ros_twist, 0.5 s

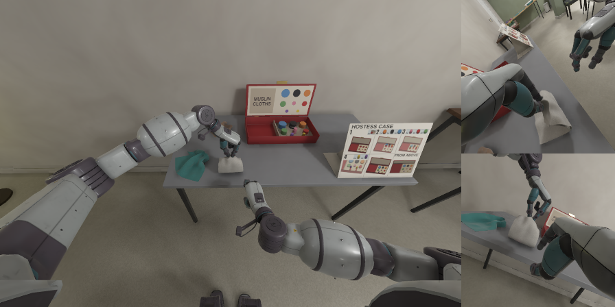R 473 -71 79, 51 17 -85, 86 0 51, 24, tips 21 27 153, 22 89 154, 8 54 93. L 655 1 143, 0 0 -100, -1 100 0, 0, tips 21 -46 154, 26 -67 156, 9 -56 79. Base. Head 0 48. Camera 126 0 733, 67 0 -74, 0 -100 0

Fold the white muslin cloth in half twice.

right_twist: {linear: {x: 0.000, y: 0.000, z: 0.000}, angular: {x: 0.00, y: 0.00, z: 0.00}}
right_gripper: {position: 0.024}
right_thumb: {thumb_x: 0.000, thumb_y: 0.000, thumb_z: 0.000}
right_index: {index_x: 0.000, index_y: 0.000, index_z: 0.000}
right_middle: {middle_x: 0.000, middle_y: 0.000, middle_z: 0.000}
left_twist: {linear: {x: -0.062, y: 0.000, z: -0.007}, angular: {x: 0.00, y: 0.00, z: 0.00}}
left_gripper: {position: 0.000}
left_thumb: {thumb_x: 0.000, thumb_y: 0.000, thumb_z: 0.000}
left_index: {index_x: 0.000, index_y: 0.000, index_z: 0.000}
left_middle: {middle_x: 0.000, middle_y: 0.000, middle_z: 0.000}
cmd_vel: {linear: {x: 0.000, y: 0.000}, angular: {z: 0.000}}
head: {pan: 0.00, tilt: 0.00}
